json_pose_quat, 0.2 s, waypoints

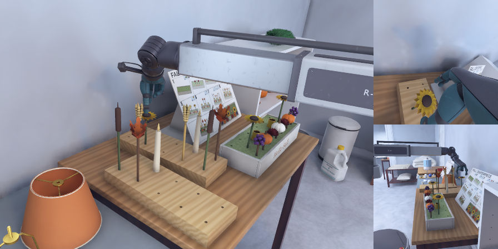R 792 -344 192, 1 -1 -100, 26 -96 1, 82, tips 15 -1 122, 24 96 122, 7 96 123, -9 31 78, -19 32 70. Base. Camera 509 574 579, 14 -89 -42, -98 -19 9
{"arm": {"position": [0.792, -0.344, 0.192], "rotation": [0.004, 0.991, 0.133, 0.006], "gripper": 0.082, "thumb": [0.015, -0.001, 0.122], "index": [0.024, 0.096, 0.122], "middle": [0.007, 0.096, 0.123], "ring": [-0.009, 0.031, 0.078], "little": [-0.019, 0.032, 0.070]}, "base": [0.000, 0.000, 0.000]}

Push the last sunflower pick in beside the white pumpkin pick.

{"arm": {"position": [0.791, -0.345, 0.175], "gripper": 0.081, "thumb": [0.015, 0.000, 0.122], "index": [0.024, 0.095, 0.122], "little": [-0.018, 0.033, 0.071]}}
